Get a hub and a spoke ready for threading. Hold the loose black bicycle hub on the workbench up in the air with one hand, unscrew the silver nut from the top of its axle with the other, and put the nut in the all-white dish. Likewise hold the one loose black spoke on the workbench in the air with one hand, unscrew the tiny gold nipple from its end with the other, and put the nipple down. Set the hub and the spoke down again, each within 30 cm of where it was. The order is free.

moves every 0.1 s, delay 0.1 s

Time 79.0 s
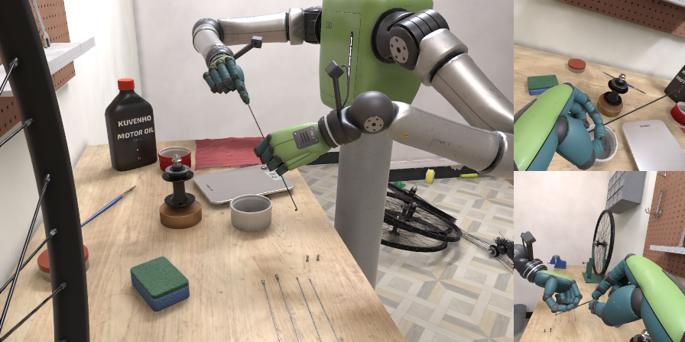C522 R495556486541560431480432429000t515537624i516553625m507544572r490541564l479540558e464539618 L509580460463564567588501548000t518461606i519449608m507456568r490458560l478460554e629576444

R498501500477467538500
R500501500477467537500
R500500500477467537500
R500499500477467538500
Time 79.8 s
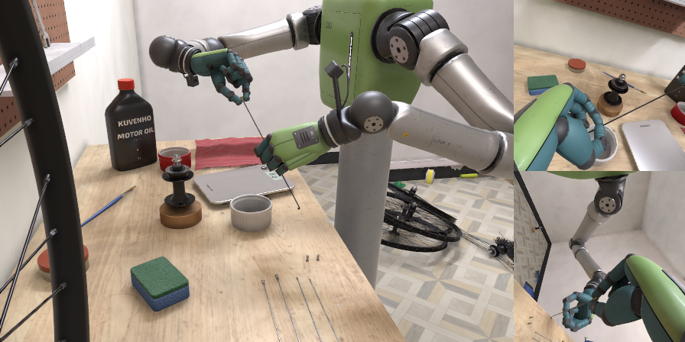C522 R494557486541559430590463522000t515537624i516553625m507544572r490541564l479540558e467547591 L509580460463564567588501548000t518461606i519449608m507456568r490458560l478460554e629576444

R501499501478467539500
R500499500478467539500
R500499500478467539500
R500499500478468539500
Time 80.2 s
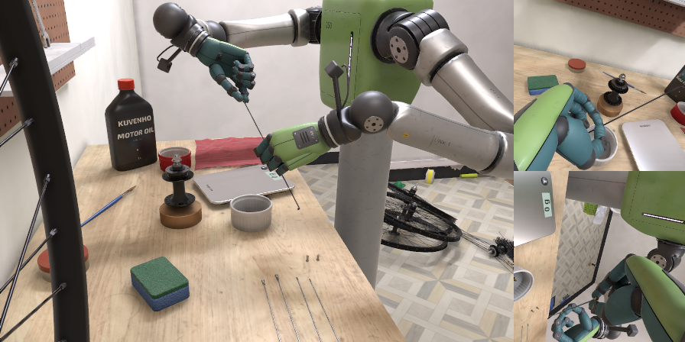C522 R494556486541559430563537569000t515537624i516553625m507544572r490541564l479540558e469531581 L509580460463564567588501548000t518461606i519449608m507456568r490458560l478460554e629576444

R500499501478468538500
R500499502478467538500
R499499502479469536500
R498497502483477528500
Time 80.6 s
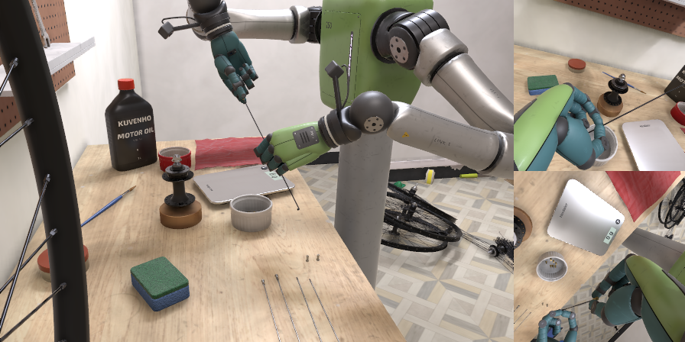C522 R494556486541559431503575566000t515537624i516553625m507544572r490541564l479540558e468525583 L509580460463564567588501548000t518461606i519449608m507456568r490458560l478460554e629576444

R498496504489485518500
R497495506495492510500
R496495507497496505500
R496495505498498502500
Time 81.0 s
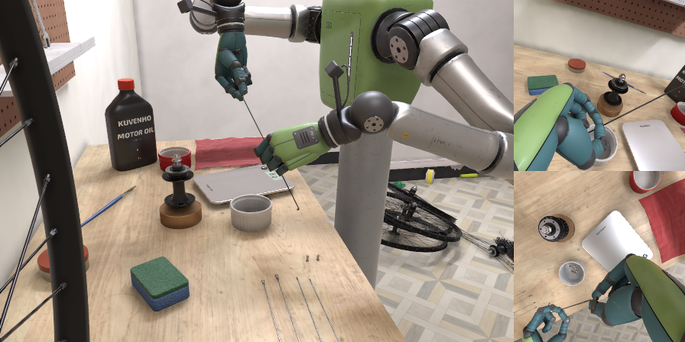C522 R493554488541559431463580547000t515537624i516553625m507544572r490541564l479540558e466522589 L509580460463564567588501548000t518461606i519449608m507456568r490458560l478460554e629576444

R497497504
R499498502
hold
R500500500
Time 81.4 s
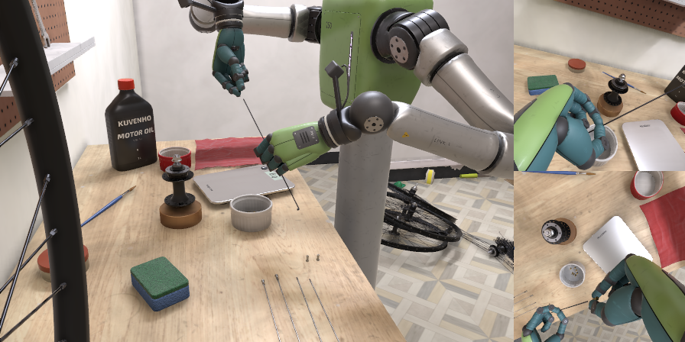C522 R492553490541559430461580545000t515537624i516553625m507544572r490541564l479540558e466521592 L509580460463564567588501548000t518461606i519449608m507456568r490458560l478460554e629576444

hold
R500500500501501499500
R500500500506508491500 L502501497499501500500
R500500500512516481500 L504503494498502499500
R500502500516523472500 L505506491497502499500
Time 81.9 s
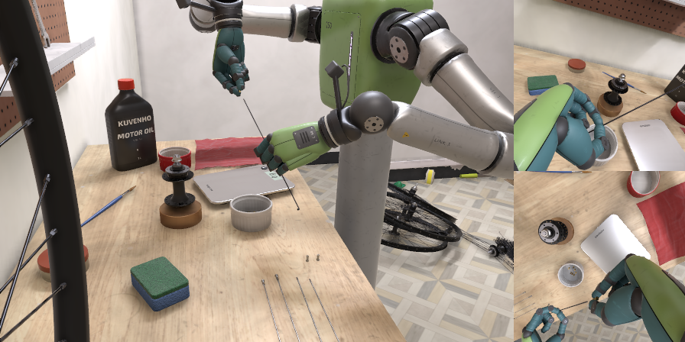C522 R492553490541559430468581549000t515537624i516553625m507544572r490541564l479540558e466521591 L509580459463564567588501547000t518461606i519449608m507456568r490458560l478460554e630576444

R500503500519528467500 L507507489496502499500
R500503500521530465500 L509508488495503498500
R500503500521530464500 L510509486494504498500
R500503500521530465500 L509509485493504498500
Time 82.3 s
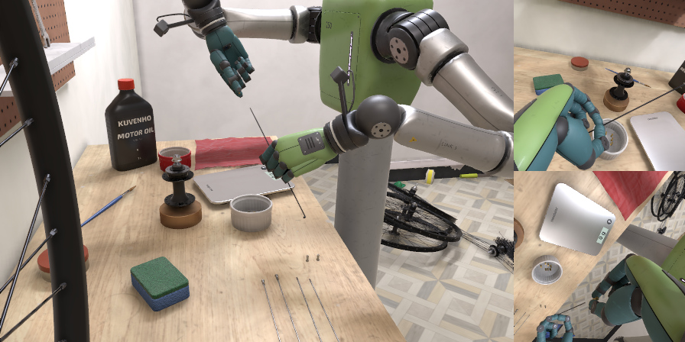C522 R492554490541559431528564571000t515537624i516553625m507544572r490541564l479540558e467526585 L512583455467569565590502544000t518461606i519449608m507456568r490458560l478460554e631575444

R499503500521530465500 L509509486493503498500
R500503500520530465500 L510509486494503498500
R500503500520530464500e497525516 L510509486494504498500
R499503500520530464500 L509509486494504498500
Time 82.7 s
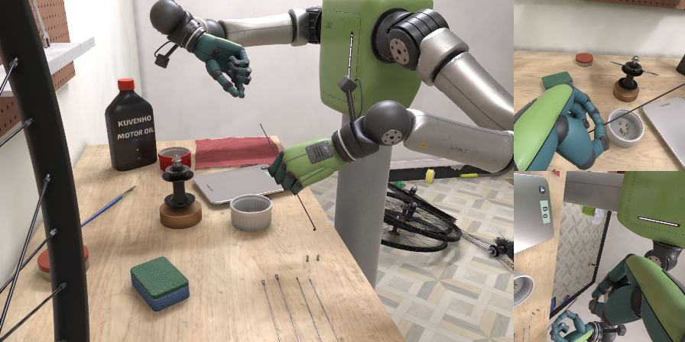C522 R492555490541559431584505554000t515537624i516553625m507544572r490541564l479540558e467539588 L517588448473576559592503538000t518461606i519449608m507456568r490458560l478460554e634574445

R499504500521530465500 L510509485494503498500
R500503501521530465500 L510509486494503498500e505494499
R500503501520530465500 L509509486494503498500
R500503501520530464500 L509509486493504498500
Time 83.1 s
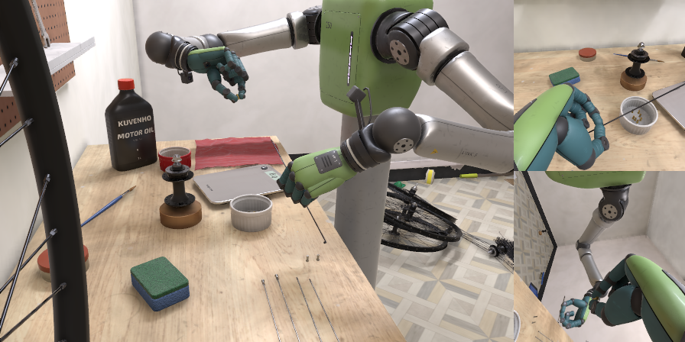C522 R492556490541560431588454512000t515537624i516553625m507544572r490541564l479540558e466547597 L521592442477581554594504534000t518461606i519449608m507456568r490458560l478460554e635573445

R500503500520530464500 L510509485493504498500
R501503500520530465500 L510509486494503498500
R501504500521530465500 L510510486494503497500
R500503501520530465500 L510510486494504497500
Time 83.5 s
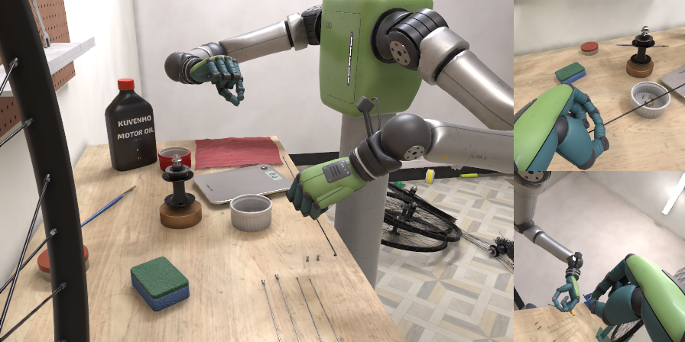C522 R492558490541559431545421459000t515537624i516553625m507544572r490541564l479540558e466554613 L526596435482587546596504528000t518461606i519449608m507456568r490458560l478460554e636572445

R500503500520530465500 L510509485494504498500
R500503500521530465500 L510509486494503498500
R500503500521531465500 L510509486493503498500
R499503500521531465500 L509509486493503498500
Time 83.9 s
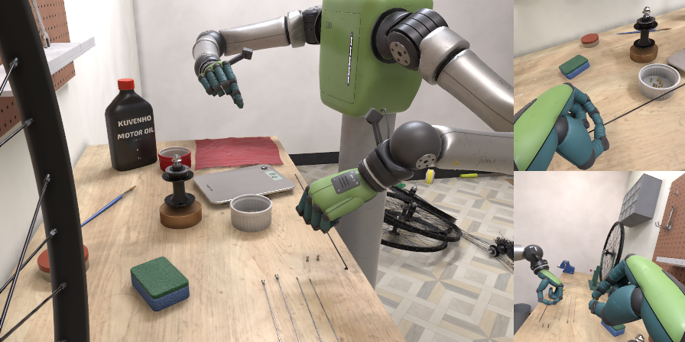C522 R492559490542559431469438428000t515537624i516553625m507544572r490541564l479540558e464537622 L531601428489592538597503522000t518461606i519449608m507456568r490458560l478460554e637571445

R501506499521529469500 L509510486494503498500
R512517492519519485500 L510510485494504498500
R525527485516507501500 L510510485494504498500
R531532481514501509500 L510510486494503498500
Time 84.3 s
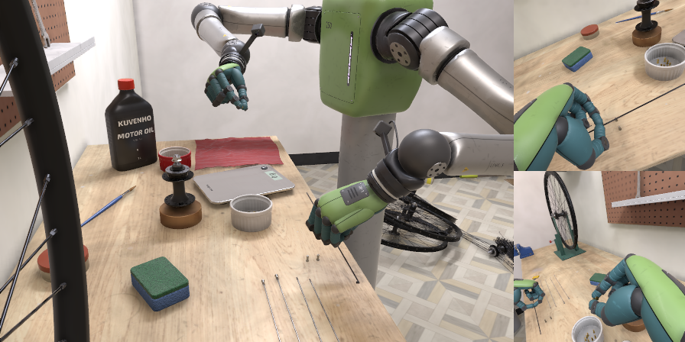C522 R494563489540562432429474434000t515537624i516553625m507544572r490541564l479540558e463524615 L535605422493595531599502517000t518461606i519449608m507456568r490458560l478460554e638570445

R530531482514499510500e507484447 L509510487494503498500
R527529483513496511500e510480449 L508512489495503499500
R525527484512492512500e514479453 L506515492496502499500
R523525485512488512500 L503517495
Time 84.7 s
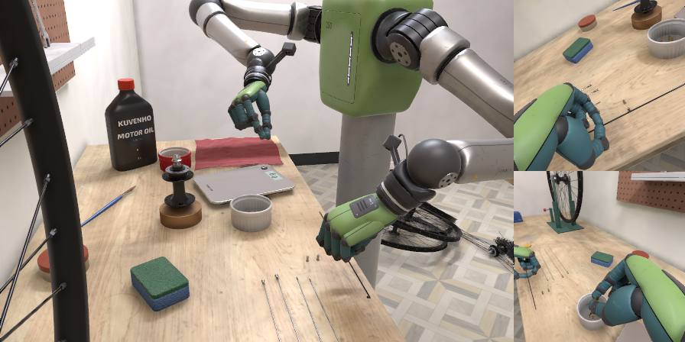C522 R506577482531579447434478428000t515537624i516553625m507544572r490541564l479540558e466517593 L539610416496597523599501512000t518461606i519449608m507456568r490458560l478460554e638570445

R521522487512485513500 L502517497
R519521488512482514500 L501515499499500500500
R518520488512481513500e522481465 L500513500
R518520488511480513500e522489467 L499510500
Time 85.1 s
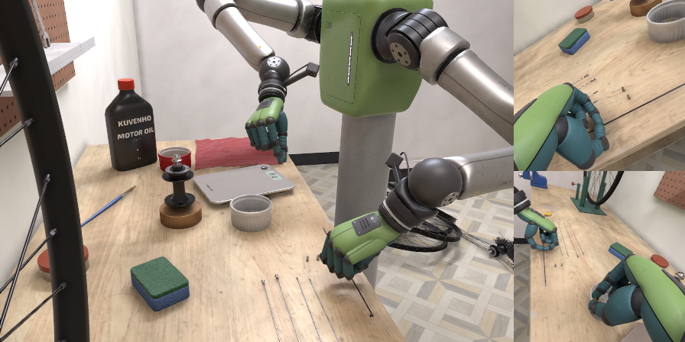C522 R516588476523592469456482412000t515537624i516553625m507544572r490541564l479540558e474507575 L540617415497598521599500511000t518461606i519449608m507456568r490458560l478460554e638572447

R518520488511479514500e525490466 L499508500
R519521488511480514500e529490464 L500505500
R518521489511481513500e530493465 L501503500
R513523492508485510500e520505474 L500502500
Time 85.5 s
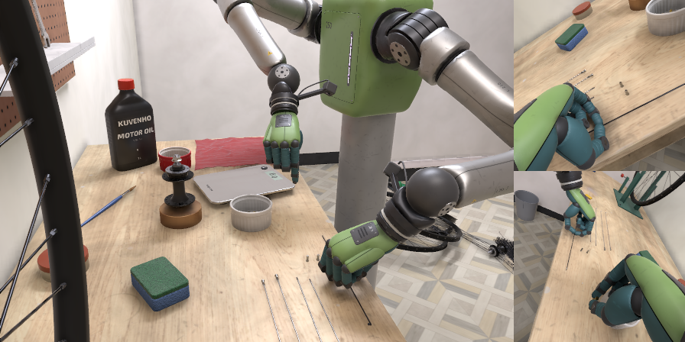C522 R523597472510599490487492401000t515537624i516553625m507544572r490541564l479540558e485502560 L540620415497598520599500511000t518461606i519449608m507456568r490458560l478460554e638573447

R508524495505490506500e507518484 L500501500
R504525498e496528493
R502524500501499501500e490533499
R500519500e490529502
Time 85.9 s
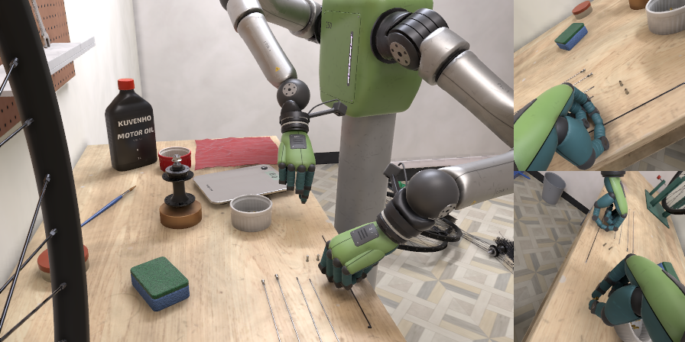C522 R527609470500600500504500400000t515537624i516553625m507544572r490541564l479540558e489512552 L540621415497598520599501512000t518461606i519449608m507456568r490458560l478460554e638573447

R500514500e493522503
R500507500
hold
hold
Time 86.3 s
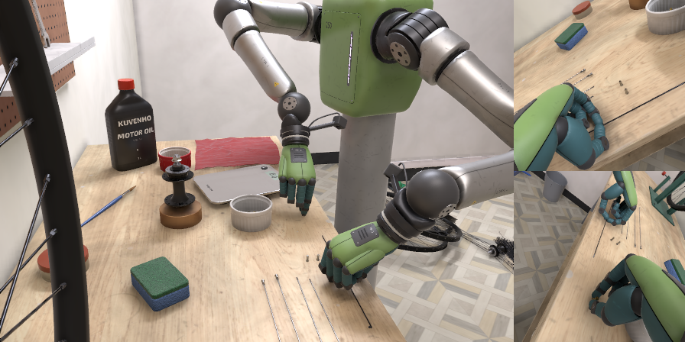C522 R527614470500600501504501400000t515537624i516553625m507544572r490541564l479540558e487518553 L540621415497598520599501512000t518461606i519449608m507456568r490458560l478460554e638573447

hold
Lt500499499i500501499
R500502499499500500500e496508503 L501499501501500500500t500501500i500501500
R500503499e494513504 Li500499500
R500504500e495513504 Lt500502500i500498500
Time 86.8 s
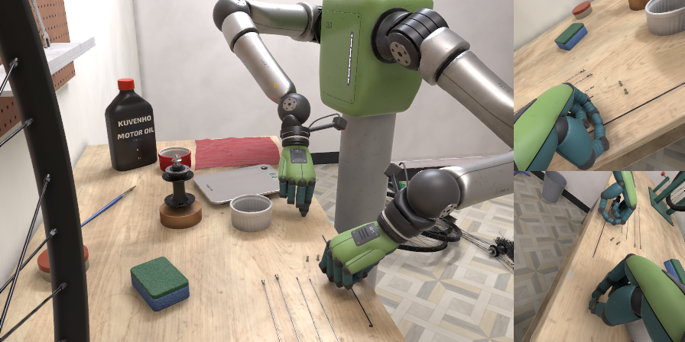C522 R527615470500600500503500400000t515537624i516553625m507544572r490541564l479540558e486519553 L540621415497598521599500512000t518461606i519449608m507456568r490458560l478460554e638573447

R500504500e496512503 Lt500503500i499496500
R500504500e496512503 Lt500505500i499493500m500500501r500500501l500500501
R500503500e496511504 Lt500506500i499491500m500500502r500501503l501501502
R500500500e501497499 Lt500504500m500499503r500502503l501502503
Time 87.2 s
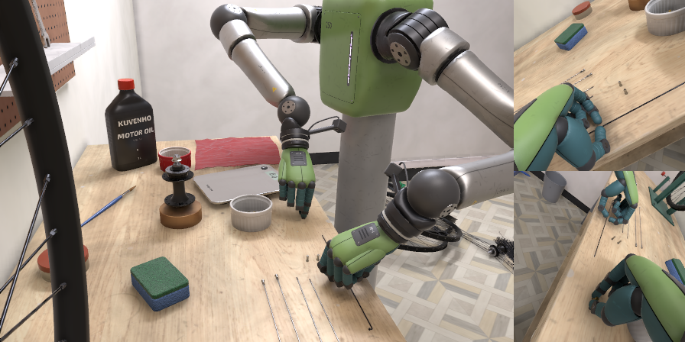C522 R527616470500600500503500400000t515537624i516552625m507544572r490541564l479540558e484524555 L540621415497598521599500512001t518465606i519443608m507456568r490458561l478460555e638573447

Lt500501500m500500502r500502503l501501503
Lm500500502r500500502
Lm500500502r500500502l500500502
Lm500500502r500500502
Lm500500502
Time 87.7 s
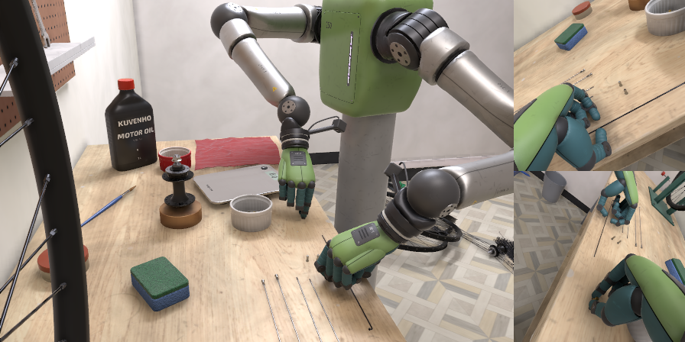C522 R527616470500600500503500400000t515537624i516553625m507544572r490541564l479540558e485523554 L540621415497598521599500512006t518467606i518438608m507456572r490460565l479461559e638573447

Rt500501500i500499500
Rt500501500i500499500 Lm500500501
Rt500499500i500501500
Rt500498500i500502500
Rt500497500i500503500
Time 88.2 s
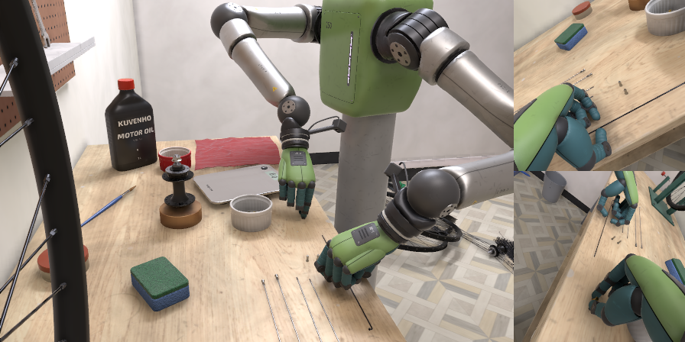C522 R527616470500600500503500400000t515536624i516553625m507543572r490541564l479540558e485523554 L540621415497598521599500512006t518467606i518438608m507456573r490460566l478461559e638573447

Rt500497500i499504500
Rt500497500i499506500
Rt500499500
Ri499504500
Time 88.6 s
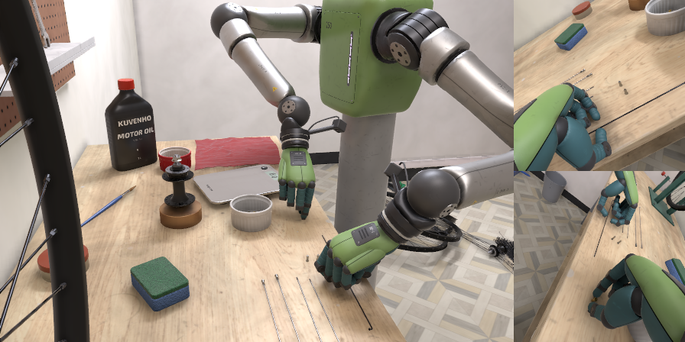C522 R527616470500600500503500400003t515532624i516558625m507543572r490541564l479540558e485523554 L540621415497598521599500512006t518467606i518438608m507456574r490460566l478461559e638573447

Ri500502500
R500499500t500501500i500501500 L500499500
R500497500i500499500e497503503 L500497500
R500494500i500501500m500500501r500500501l500500501e495505505 L500494500
R500489500500500499500t500499500e494505507 L500489500
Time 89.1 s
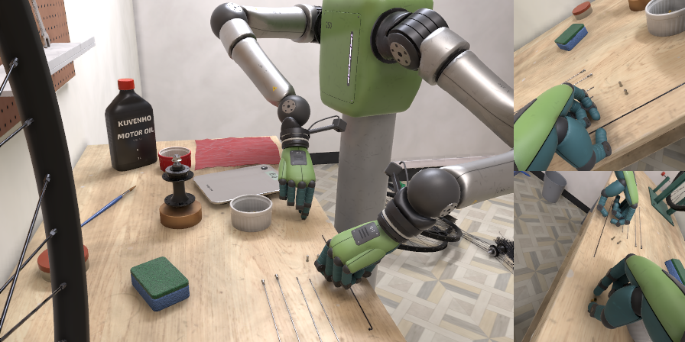C522 R527615470500600500504500400003t515533624i516560625m507543572r490541564l479540558e484524555 L540620415497598521599500512006t518467606i518438608m507456574r490460566l478461559e638573447

R501483500m500500502r500500502e493504509 L500483500
R500478500l500500501e493503509 L500478501
R500477500e493502509 L500476500
R500478500e494504508 L500478500
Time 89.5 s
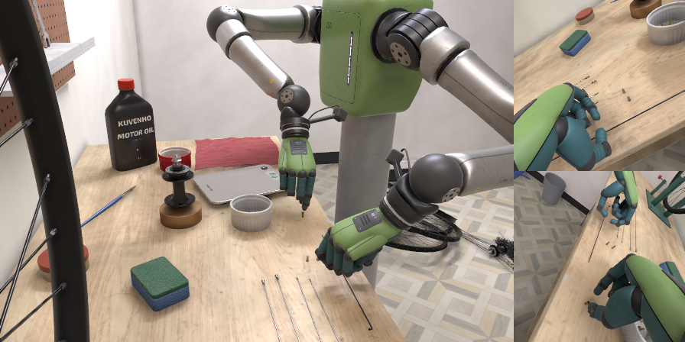C522 R527608470500600500503500400005t515532624i516561625m507543574r490541565l478540559e481525558 L540613415497598521599501512006t518467606i518438608m507456574r490460566l478461559e639571446

R500482500l501499501e495506507 L500482500
R500487500e496506505 L500487500
R500492500e498504503 L500492500
Re499502501
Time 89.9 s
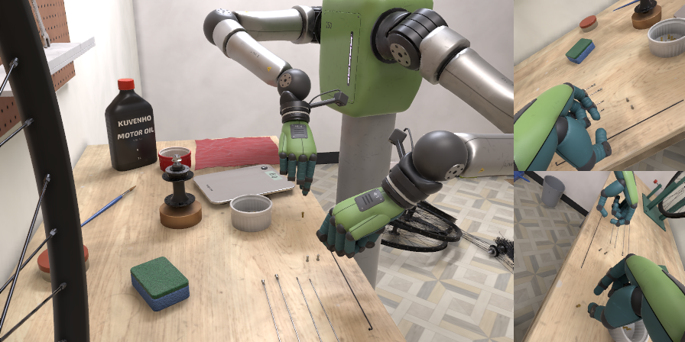C522 R527600470500600500503500400005t515532624i516561625m507543574r490541566l479539560e479527561 L540605415497598521599500512006t518467606i518438608m507456574r490460566l478461559e639569445

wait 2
Ri500501500
Rt500496501i500506502m499500504
Rt500484503i499520503m499502518
Rt500468501i502532501m497520540
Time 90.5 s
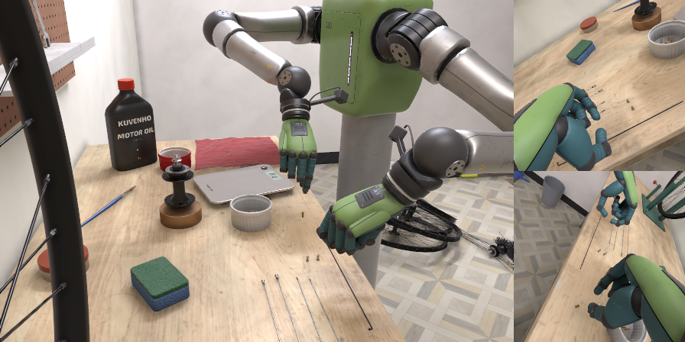C522 R527600470500600500503500400006t515532624i516562626m507543575r490541566l479539560e479528562 L540605415497598521599500512006t518467606i518438608m507456574r490460566l478461559e639569445

Rt500463498i505533498m498549545
Rt501471496i506526496m500558530
Ri506514497m502537510
Rm502520500
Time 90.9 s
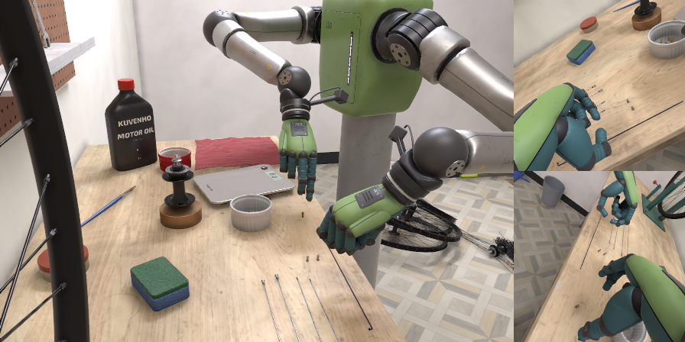C522 R527600470500600500503500400084t515494625i520601626m504586625r490541566l479539560e479528562 L540605415497598521599500512006t518467606i518438608m507456574r490460566l478461559e639569445

hold
Rm501505500
Lt500502503i499498504
Lt500511512i497488513
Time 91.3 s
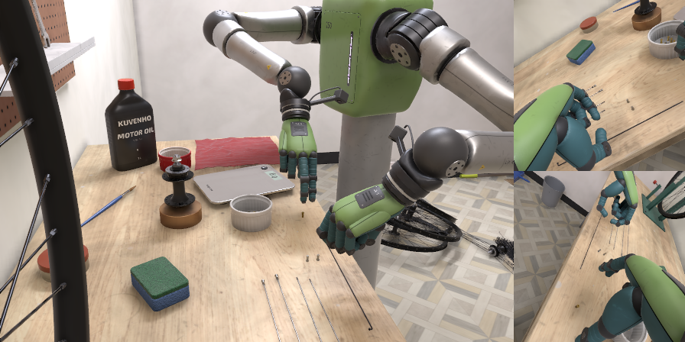C522 R527600470500600500503500400096t516488623i523606624m506606625r490541566l479539560e479528562 L540605415497598521599500512006t518467606i518438608m507456574r490460566l478461559e639569445

Lt500525518i497471517
Lt498535514i498466511
Lt498531506i500473503
Lt498520499i501485498
